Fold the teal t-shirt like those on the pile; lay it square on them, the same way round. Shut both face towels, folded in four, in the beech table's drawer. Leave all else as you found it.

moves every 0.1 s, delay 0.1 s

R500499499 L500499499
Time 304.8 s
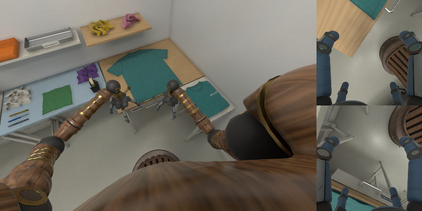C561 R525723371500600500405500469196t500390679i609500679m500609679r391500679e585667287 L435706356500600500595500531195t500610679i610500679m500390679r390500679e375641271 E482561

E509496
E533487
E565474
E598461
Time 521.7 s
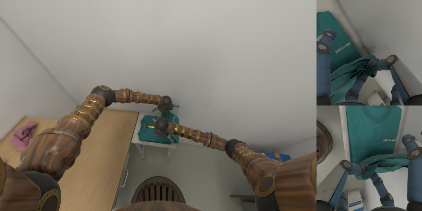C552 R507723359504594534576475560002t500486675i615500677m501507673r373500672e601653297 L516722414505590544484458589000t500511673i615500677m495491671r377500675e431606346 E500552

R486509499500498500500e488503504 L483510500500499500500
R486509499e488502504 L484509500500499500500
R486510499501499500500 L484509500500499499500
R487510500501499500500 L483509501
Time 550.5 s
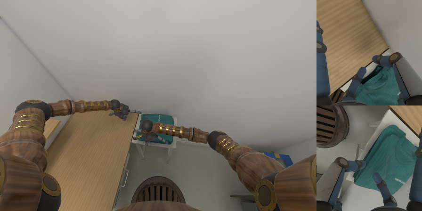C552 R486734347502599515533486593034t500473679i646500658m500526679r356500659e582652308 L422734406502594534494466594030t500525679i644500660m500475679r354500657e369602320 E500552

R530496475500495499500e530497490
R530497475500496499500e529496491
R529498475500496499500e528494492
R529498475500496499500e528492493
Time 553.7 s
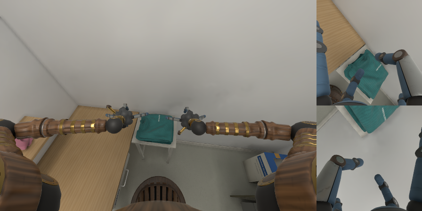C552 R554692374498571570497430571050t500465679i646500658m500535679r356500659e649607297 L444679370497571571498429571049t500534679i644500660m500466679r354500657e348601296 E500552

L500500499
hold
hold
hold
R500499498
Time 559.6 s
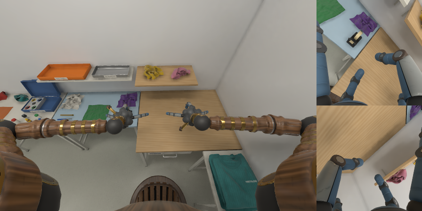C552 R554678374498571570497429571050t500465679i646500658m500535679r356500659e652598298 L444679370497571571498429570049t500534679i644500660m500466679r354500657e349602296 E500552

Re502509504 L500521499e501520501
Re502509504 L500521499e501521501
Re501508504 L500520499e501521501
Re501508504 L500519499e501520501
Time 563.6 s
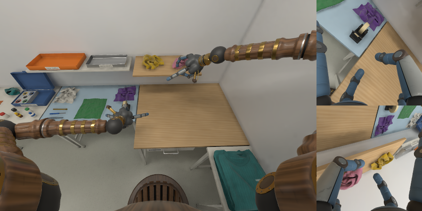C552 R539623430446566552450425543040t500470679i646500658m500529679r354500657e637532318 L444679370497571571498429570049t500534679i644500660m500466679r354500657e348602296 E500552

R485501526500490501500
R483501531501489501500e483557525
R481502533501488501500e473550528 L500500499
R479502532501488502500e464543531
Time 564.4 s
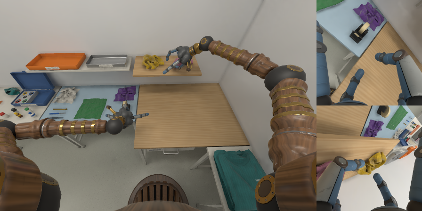C552 R522626454430564531441423526040t500470679i646500658m500529679r354500657e621572337 L444679369497571571498429571049t500534679i644500660m500466679r354500657e349602295 E500552

R479510518501497500500
R480511516501498500500
R482509514500498500500
R489505507
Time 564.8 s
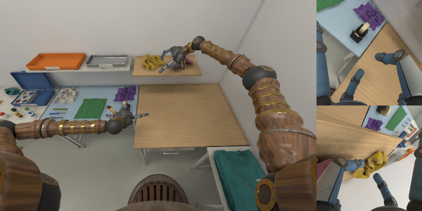C552 R513631462428564527440423523040t500470679i646500658m500529679r354500657e605578345 L444679369497571571498429571049t500534679i644500660m500466679r354500657e349602295 E500552

hold
R502498498
R502498497501500500500
hold
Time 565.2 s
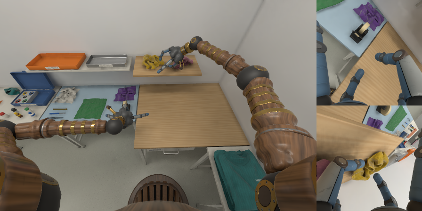C552 R511632464428564527440423523040t500470679i646500658m500529679r354500657e600579347 L444679369497571571498429570049t500534679i644500660m500466679r354500657e349602295 E500552

R500499499
R497501502e487499505
R494503504
R491503506
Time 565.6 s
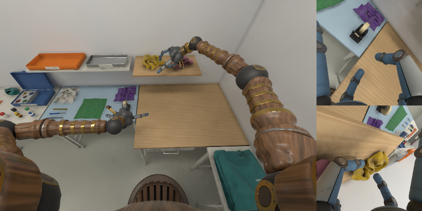C552 R510632465428564527440423522040t500470679i646500658m500529679r354500657e598578347 L444679369497571571498429571049t500534679i644500660m500466679r354500657e349602295 E500552

R490503506
R489503505
R488502503
R487501501
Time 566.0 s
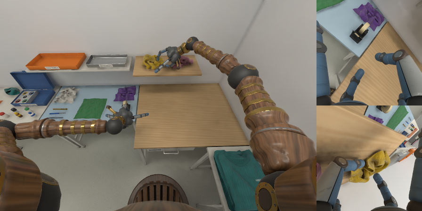C552 R505634468428564526440423522040t500470679i646500658m500529679r354500657e591579349 L444679369497571571498429571049t500534679i644500660m500466679r354500657e349602295 E500552

R487500500
R487499499
R488499498
R488499498
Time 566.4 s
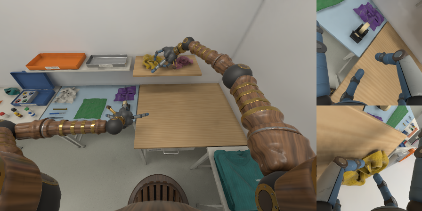C552 R499635469428564527440423522040t500470679i646500658m500529679r354500657e586580351 L444679369497571571498429571049t500534679i644500660m500466679r354500657e349602295 E500552

R490499498
R495499498
hold
hold
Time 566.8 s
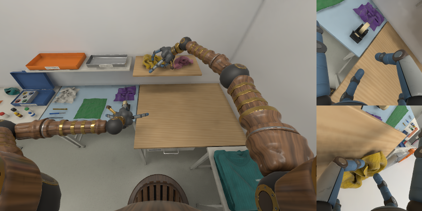C552 R495635469428564527440423522040t500470679i646500658m500529679r354500657e583580351 L444679369497571571498429571049t500534679i644500660m500466679r354500657e349602295 E500552

hold
hold
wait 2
R502498497
hold
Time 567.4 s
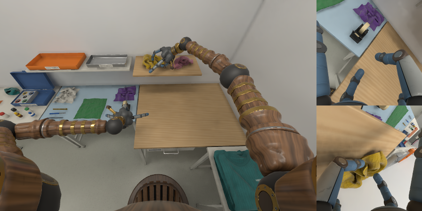C552 R495635469428564527440423522040t500470679i646500658m500529679r354500657e583580351 L444679369497571571498429571049t500534679i644500660m500466679r354500657e349602295 E500552

hold
R501499498
R501499498500500499500t500503499m500497499
R501500498t500506498i498500502m500492497r503500503
R502500498500500499500t500502500i499500500m500499500r501500500
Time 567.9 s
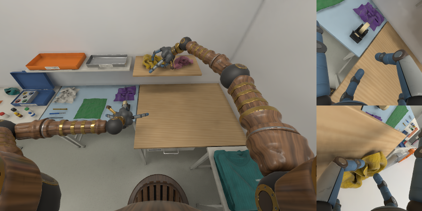C552 R495635468429565527439424522039t500470679i646500658m500529679r354500657e583580351 L444679369497571571498429571049t500534679i644500660m500466679r354500657e349602295 E500552

R502501498500501499500t500506497i498500501m500491496r502500502
R502500499499501498500t500500501i501500499m500501502r498500498e489495502
R502500499t500502499m500497499r499500499e487494503
R502499498500500499500t500507497i502500498m500490495r503500502e490499502
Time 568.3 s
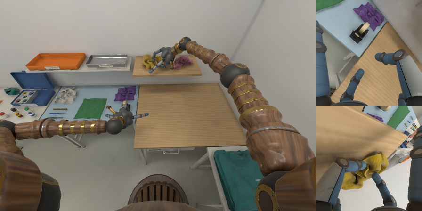C552 R496636469430566527438425524027t500476677i641500662m500522676r355500658e583578352 L444679369497571571498429571049t500534679i644500660m500466679r354500657e349602295 E500552

R502501497500500499500t500502501i504500496m500498501r499500499
R502501498499501498500t500501502r496500496
R502500499t500499503m500503504
R502500498500500499500t500503501m500498502
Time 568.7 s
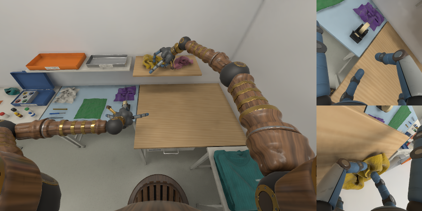C552 R496637469432568527437427525022t500478678i641500662m500520677r359500662e582577352 L444679369497571571498429570049t500534679i644500660m500466679r354500657e349602295 E500552

R502501498500500498500t500505500m500496500
R502501498t500505500m500495500
R502500498499501499500t500505500m500495500
R503500498499501499500t500507496i503500497m500489494r497500497
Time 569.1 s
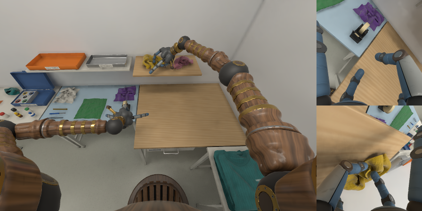C552 R496637469433570526435428525016t500482679i641500662m500518679r359500662e581577352 L444679369497571571498429571049t500534679i644500660m500466679r354500657e349602295 E500552

R502500498500501498500t500502500i505500496m500498500r495500495
R502500498t500504500m500496500r495500495
R502500498500500499500t500501502m500500503
R503500498499500499500t500504501m500497501
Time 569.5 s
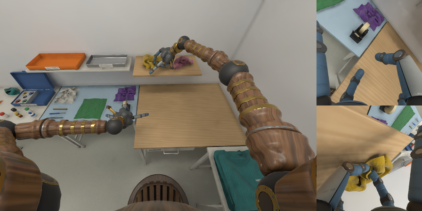C552 R497638469435571527434430526006t500487678i642500661m500513678r360500663e581576352 L444679369497571571498429571049t500534679i644500660m500466679r354500657e349602295 E500552

Rt500505500m500495500
Rt500505500m500495500
Rt500506499m500493501
R501498498t500508500m500492500
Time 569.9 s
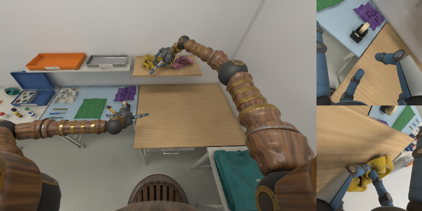C552 R498639469436572526433431527001t500490680i644500659m500510680r360500663e580576352 L444679369497571571498429571049t500534679i644500660m500466679r354500657e349602295 E500552

Rt500511498m500488497
Rt500519489i499500501m500472485r497500498
Rt500529478i495500504m500455470r501500501
R501499498t500534474i492500507m500449462r505500504
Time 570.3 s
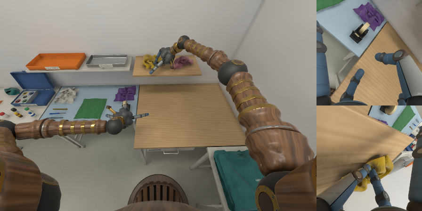C552 R497639469436572526433431527000t500492683i644500659m500509683r360500662e579576353 L444679369497571571498429571049t500534679i644500660m500466679r354500657e349602295 E500552

Rt500533476i491500507m500452464r508500506
Ri492500506r509500506
Ri492500506r507500505
Ri492500505r508500505
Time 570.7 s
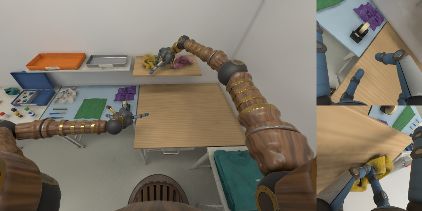C552 R497639469436572526433431527000t500493681i635500667m500505682r366500668e579576352 L444679369497571571498429571049t500534679i644500660m500466679r354500657e349602295 E500552

Rr508500505
Ri498500501r506500503
Ri496500502r505500503
R502497497i495500503r504500502
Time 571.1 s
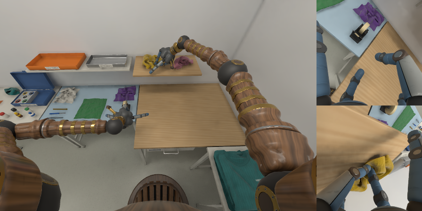C552 R497639469436572526433431527000t500493681i627500672m500505682r375500673e579576353 L444679369497571571498429571049t500534679i644500660m500466679r354500657e349602295 E500552

R504493496r505500502
R507489495i496500502r503500501
R508488494r503500501
R508488494r504500502
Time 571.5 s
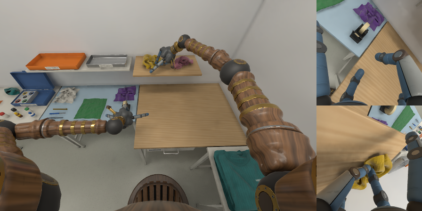C552 R499636468436572526433431527000t500493681i622500675m500505682r381500675e582575352 L444679369497571571498429571049t500534679i644500660m500466679r354500657e349602295 E500552

R507487494i498500501
R507487494i497500501
R507489495e502493500
R505492496e499495500
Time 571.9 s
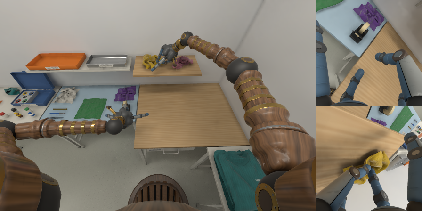C552 R501631467436572526433431527000t500493681i620500676m500505682r384500677e587572351 L444679369497571571498429570049t500534679i644500660m500466679r354500657e349602295 E500552

R503495497i497500501
hold
hold
hold
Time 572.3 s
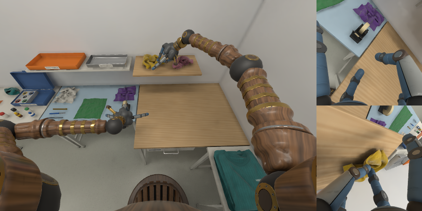C552 R502629466436572526433431527000t500493681i616500677m500505682r384500677e589570351 L444679369497571571498429571049t500534679i644500660m500466679r354500657e349602295 E500552

R502492497500501500500
R503485495500502500500
R503481494501503500500
R503481493
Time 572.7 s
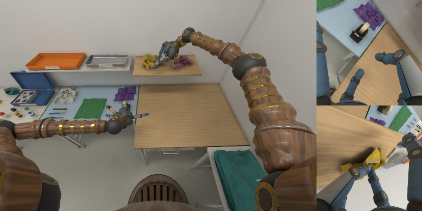C552 R503625465437572527434431528000t500493681i616500677m499505682r384500677e591568350 L444679369497571571498429571049t500534679i644500660m500466679r354500657e349602295 E500552

R504480492500502501500
R504480492500503501500
R504480491500503500500e507485498
R503479490500503500500e508483496
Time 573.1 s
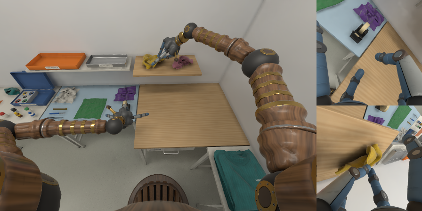C552 R504617463437572531435430531000t500493681i615500677m499506682r384500677e597563349 L444679369497571571498429571049t500534679i644500660m500466679r354500657e349602295 E500552

R504479489500503500500e508484496
R504479489500503501500
R505478488500506500500
R505477486500508500500
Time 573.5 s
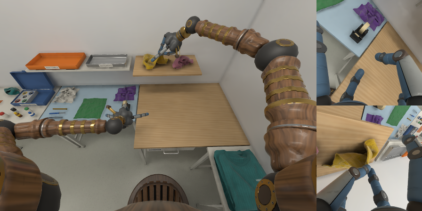C552 R505608459439572534437430535000t500493681i615500677m499506682r384500677e603554346 L444678369497571571498429571049t500534679i644500660m500466679r354500657e349601295 E500552

R505475484500509500500m501453464
R505475482500510500500e510466489
R505475481500510500500e508462487
R506476479499510501500
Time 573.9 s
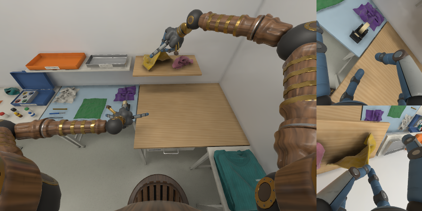C552 R507598453445572543443430544000t500493681i615500677m499506682r384500677e610540340 L444679369497570571498429570049t500534679i644500660m500466679r354500657e349602295 E500552

R506479478499510500500e506470486
R506482478500510500500e506475487
R505488477500510500500e506480488
R507493476499511500500e506485489
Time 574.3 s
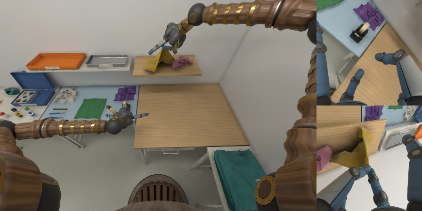C552 R509591445452572550450430551000t500493681i615500677m499506682r384500677e614524333 L444679369497571571498429570049t500534679i644500660m500466679r354500657e349602295 E500552

R506497475499510500500e507489490
R507500474500509500500e509494491
R507502473500509500500e510498492
R507503472500510500500e511504494
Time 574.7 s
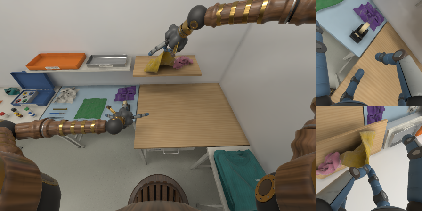C552 R513589434461572558459430559000t500493681i615500677m499506682r384500677e618516327 L444679369497571571498429571049t500534679i644500660m500466679r354500657e349602295 E500552

R507504471500510500500e514513497
R507505471499509500500e517523500
R507506472499509500500e517530503
R507506472500509500500e514531504
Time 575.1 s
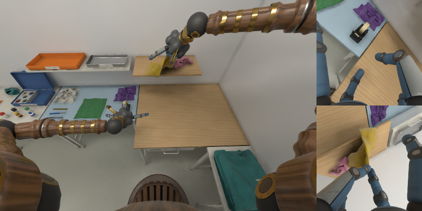C552 R516591422470572562468431564000t500493681i615500677m499506682r384500677e625520324 L444679370497571571498429571049t500534679i644500660m500466679r354500657e349602296 E500552

R507506473500509500500e509520502
R506507474500509500500e502506501
R504507475499509500500e498499501
R504507476499508500500e497498501
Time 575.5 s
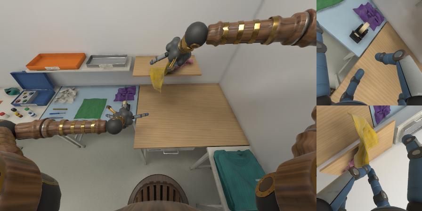C552 R519595411478572566478430568000t500493681i615500677m499506682r384500677e629528324 L444679369497571571498429571049t500534679i644500660m500466679r354500657e348602295 E500552

R504508478499507500500e497499502
R505509479499507499500e497500503
R505511480499507499500e494501505
R504511481499507500500e494502505
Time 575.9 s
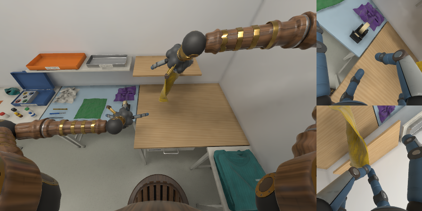C552 R521598402486572568485431571000t500493681i615500677m499506682r384500677e629527324 L444679370497571571498429571049t500534679i644500660m500466679r354500657e349602296 E500552

R503511482498507500500e494502506
R503512482498506500500e494504506
R503512483499506499500
R503512485499506499500
